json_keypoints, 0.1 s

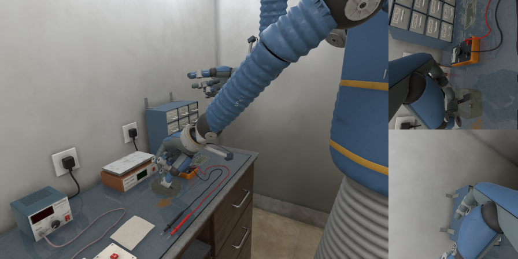R 591 -468 381, 95 -30 -2, -28 -87 -41, 71, tips 26 7 199, 26 138 200, 10 70 120, -18 64 107. L 785 -259 43, 61 3 -79, -5 100 0, 0, tips 29 -57 176, 33 -92 179, 11 -72 103, -19 -69 91. Camera 797 471 458, -19 -94 -30, -98 21 -5
{"right": {"points": [476.4, -432.6, 383.8, 603.6, -428.7, 400.3, 578.1, -507.9, 362.7], "thumb": [26.2, 7.0, 198.5], "index": [26.3, 138.4, 199.9], "middle": [10.4, 70.2, 120.2], "ring": [-18.4, 64.3, 106.6]}, "left": {"points": [711.5, -263.1, 137.6, 784.6, -249.2, 42.9, 785.7, -269.2, 42.9], "thumb": [29.3, -56.7, 176.3], "index": [32.6, -92.1, 178.7], "middle": [10.9, -71.7, 102.9], "ring": [-19.1, -68.7, 91.4]}}

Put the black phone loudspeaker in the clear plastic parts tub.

{"right": {"points": [476.3, -432.6, 383.5, 601.8, -434.2, 397.7, 579.9, -502.5, 365.3], "thumb": [26.1, 16.1, 198.5], "index": [26.3, 127.2, 199.9], "middle": [10.4, 70.2, 120.0], "ring": [-18.2, 64.5, 106.4]}, "left": {"points": [711.4, -263.2, 134.5, 784.6, -249.6, 39.8, 785.7, -269.8, 39.9], "thumb": [30.3, -61.7, 174.3], "index": [33.6, -87.1, 176.2], "middle": [10.8, -71.7, 102.2], "ring": [-19.1, -68.9, 90.8]}}
